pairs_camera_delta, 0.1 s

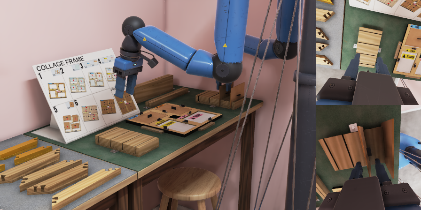R 289 -78 2010, 1 95 30, 80 17 -57, 36. L -112 -44 1543, -16 90 41, 60 -24 76, 44. Base. Camera 614, -1 -95 -30

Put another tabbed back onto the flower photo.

R: position x=+0 y=+10 z=+4 rotation rx=-0.1 ry=+0.0 rz=+0.0 grip=-36 | L: position x=+0 y=+0 z=+0 | base forward=+0 left=+0 turn_left=+0.0
